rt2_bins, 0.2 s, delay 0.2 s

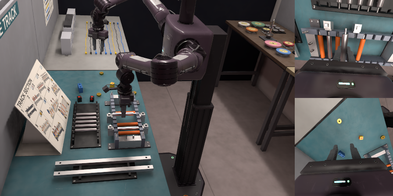R 473 -313 219, 0 0 -100, -86 50 0, 40. L 367 202 100, 1 1 -100, 0 -100 -1, 17. Base. Camera 499 1299 898, -18 -82 -53, -98 17 8

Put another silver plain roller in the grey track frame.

0 128 128 128 128 128 128 163 127 128 122 128 128 128 255 128 128 128
